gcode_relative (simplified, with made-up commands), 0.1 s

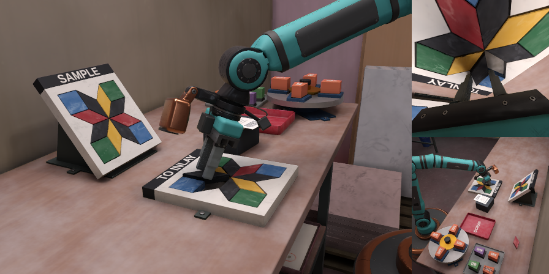R 432 589 43, 18 33 -93, -89 46 0, 37. Camera -80 1077 367, 68 -65 -34, -70 -71 -3

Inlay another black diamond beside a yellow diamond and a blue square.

G91 G1 X-0.2 Y0.0 Z-0.3 A0.0 B0.0 C0.0 S27.7
